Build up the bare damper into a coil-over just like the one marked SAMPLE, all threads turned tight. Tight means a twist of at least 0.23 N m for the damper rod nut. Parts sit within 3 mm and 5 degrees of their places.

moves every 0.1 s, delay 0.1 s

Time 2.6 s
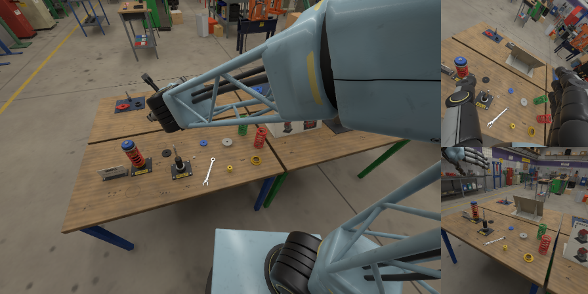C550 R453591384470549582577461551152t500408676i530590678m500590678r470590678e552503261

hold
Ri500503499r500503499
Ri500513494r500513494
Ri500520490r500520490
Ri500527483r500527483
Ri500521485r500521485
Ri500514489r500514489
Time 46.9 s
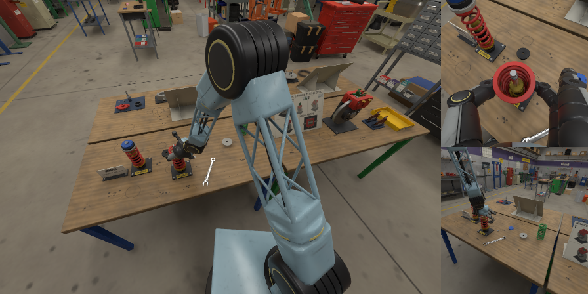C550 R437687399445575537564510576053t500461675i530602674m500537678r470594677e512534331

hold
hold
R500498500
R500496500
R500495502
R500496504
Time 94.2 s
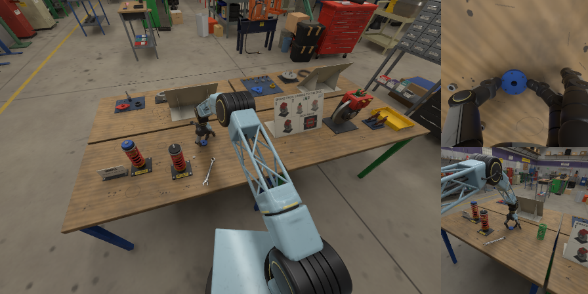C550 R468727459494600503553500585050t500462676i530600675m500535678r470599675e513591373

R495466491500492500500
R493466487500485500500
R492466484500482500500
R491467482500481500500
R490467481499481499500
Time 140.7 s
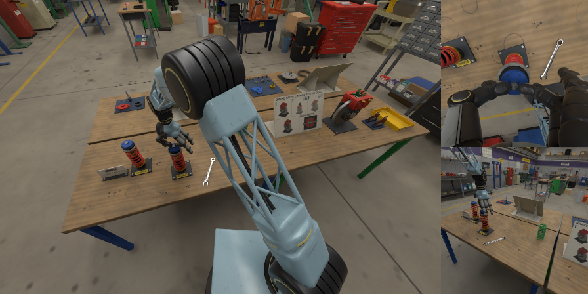C550 R436673401500600500600500506015t500478657i530595676m500517660r470596676e493539324

R500500500500452501500i500517490m500504500r500519488
R500499499500452501500i500516489m500501500r500517488
R500500500500452500500i500514489r500512490
R500500500500451500500i500511492r500508493e518503516
R500500500499451500500i500507495r500505496
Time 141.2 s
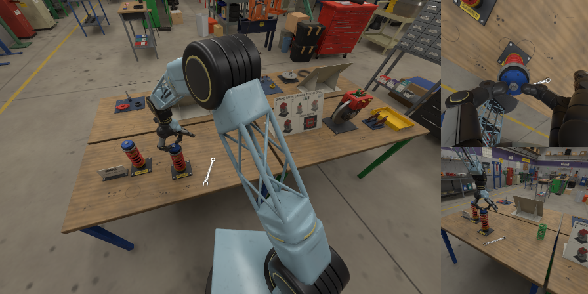C550 R436673401500600501557499582023t500476657i530620661m500522660r470620660e501539331

R501500500499452500500
R500500500500452500500r500501499
R499500500500452501500i500500499
R500500500499452501500
R500500500500452500500i500503497r500504497
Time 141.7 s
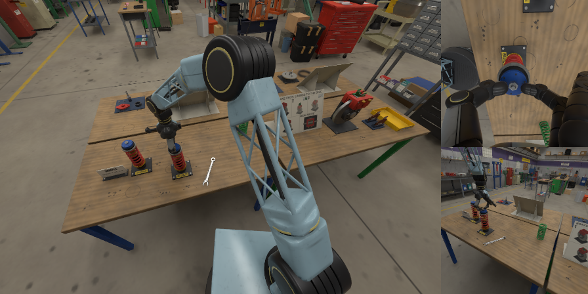C550 R436673401500600500470500595023t500476657i530622660m500522660r470622660e510540339

R500500499500451500500i500503497r500503497
R500500499500451500500i500503497r500503497
R501500500500452500500i500503497e517508516
R500500500500452500500i500503497
R500499499499452500500i500503497
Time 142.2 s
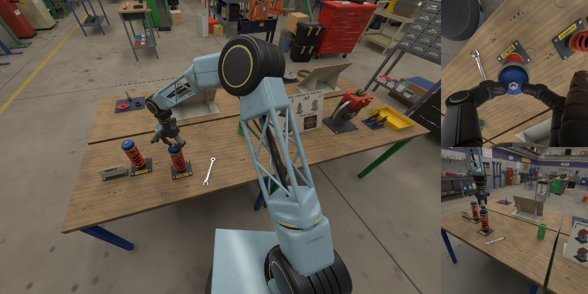C550 R436673401500600501406500534023t500476657i530619662m500522660r470624657e518544346

R500500499499453500500
R500500500500454500500i500506494
R501500499500454500500
R501500499500454500500
R500500500500454500500e516513515
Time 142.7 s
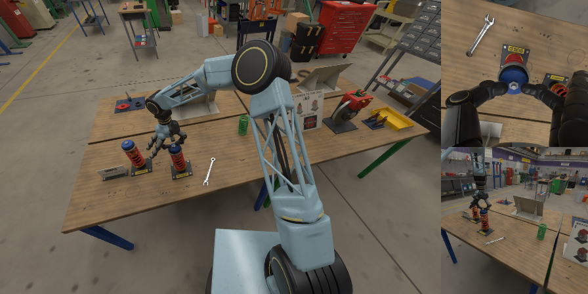C550 R436673401500600500414500450023t500476657i530619662m500522660r470625657e526549353

R500500500500454500500
R501500500500454500500
R501500499499453500500
R500501499499459500500
R500504500500477501500
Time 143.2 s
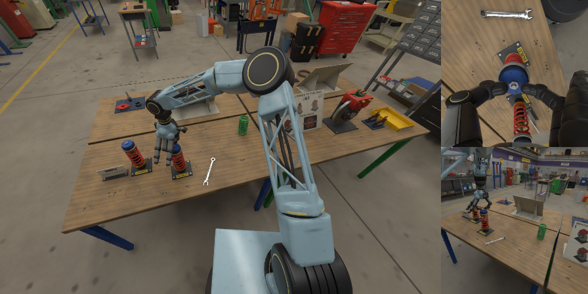C550 R436673401500600500482500402023t500476657i530619662m500522660r470625657e533556361

R500505500
R500503499500500500500
hold
hold
R500499500t500500501
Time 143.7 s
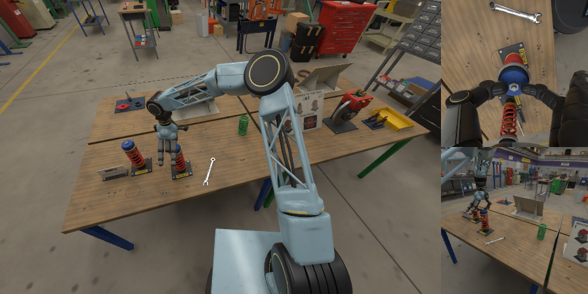C550 R436674401500600500495500400022t500476657i530619662m500522660r470625657e535558362

R500498500m500500501
hold
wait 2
Rt500502500m500498500
Rt500505500m500494500
hold
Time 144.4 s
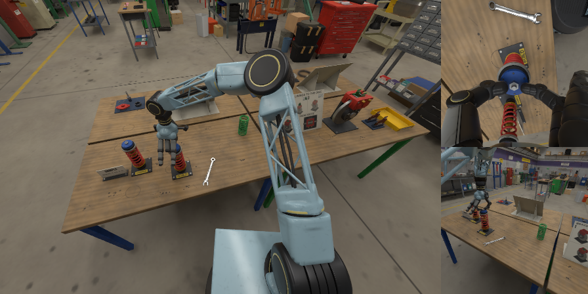C550 R436674401500600500495500400021t500477658i530619662m500521660r470625657e535558362

Rt500504500m500494500
Rt500504500m500494500
Rt500502498i500505496m500493496r500499501
Rt500509493i500502498m500482488r500494505
Rt500516489i500498502m500473480r500493506
R500500501500503500500t500518488i500493505m500472479r500492506
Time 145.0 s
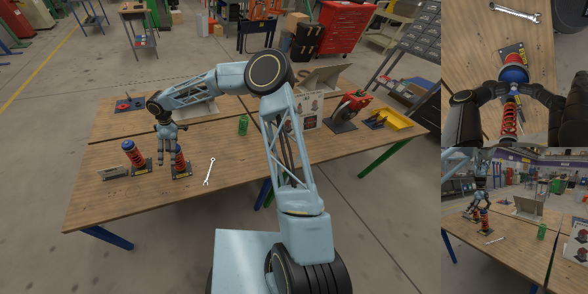C550 R436674400500600500495500400011t500481658i530620661m500515660r470623658e535558362

R500500501500519500500t500519488i500493505m500470479r500492506
R500500500500537500500i500493505r500492506e492490491
R500500500500545500500i500492505r500492505
R500500500500547500500i500492505r500492505
R500500500500547500500i500494504r500492505
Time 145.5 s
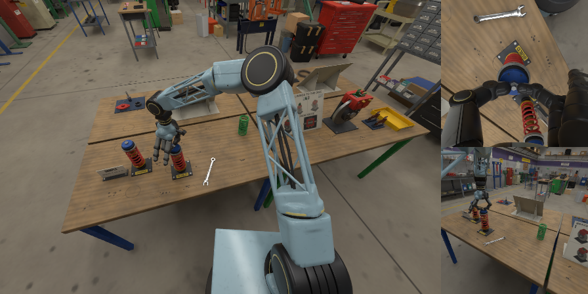C550 R436674401500600500452500412010t500482657i530609669m500515660r470611668e532554359

R500500500500546500500t500519488i500494503r500492505
R500500500500546500500r500492505
R500500500500546499500e487491489
R500500500500546500500i500496502r500496502
R500501500500546500500
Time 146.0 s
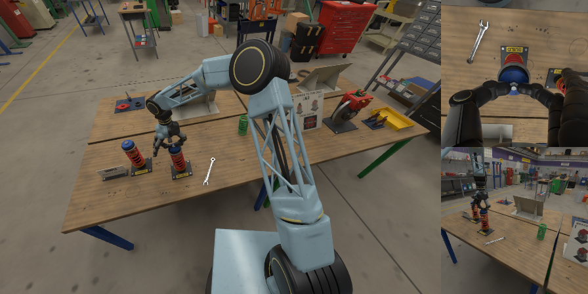C550 R436674401500600500402500480010t500481658i530600674m500514660r470599675e524548352

R500501500500547500500i500496502
R500501500500548500500
R500501500500548500500i500498501r500499500
R500501500500548499500
R500501500500548499500i500498500r500498500
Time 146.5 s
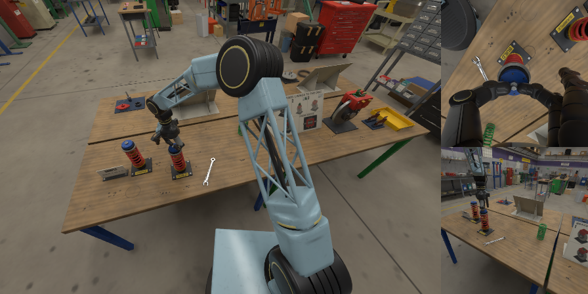C550 R436674401500600500422500563010t500482658i530596676m500514660r470596676e516543345

R500501500500548500500
R500501500501549500500e487496488
R500501500501549500500
R499501500500548500500
R499501500500548500500
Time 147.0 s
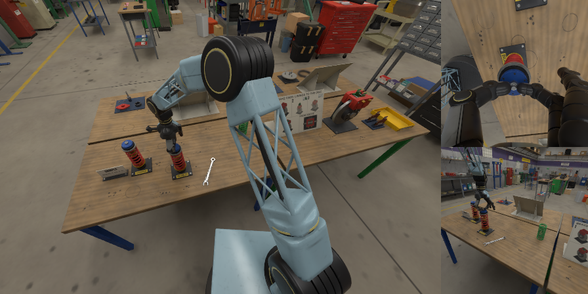C550 R436674401500600500502500600010t500481658i530594676m500514660r470594676e508540337

R499501501500548499500
R499501501500549499500
R499501501500549500500
R499501501500536500500
R500502501500517499500
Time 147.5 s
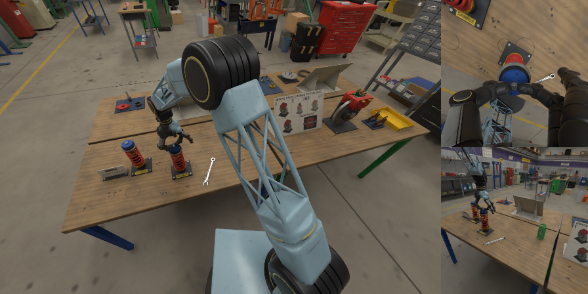C550 R436674401499600500579501561011t500481658i530594676m500515661r470594676e500539330

Rm500468476
hold
Rt500518488m500469477
R500502500t500509495m500483491
Rt500499500m500499500
R501493500m500501500
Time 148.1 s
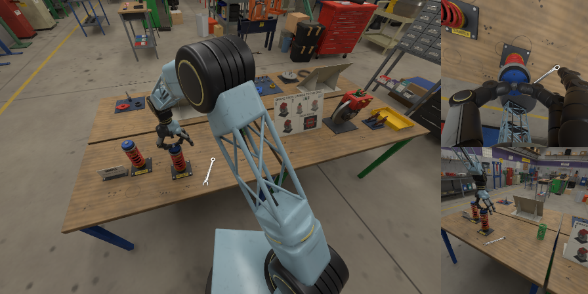C550 R436674401500600500587500549011t500481658i530594676m500515661r470594676e498539329

R501480500t500499500
R503465497t500499500m500502500
R507455491t500496500i500513493m500505499r500513493
R514455483500500500500t500493500i500517491m500507499r500517491
R521461475t500491500i500521488m500509499r500521488
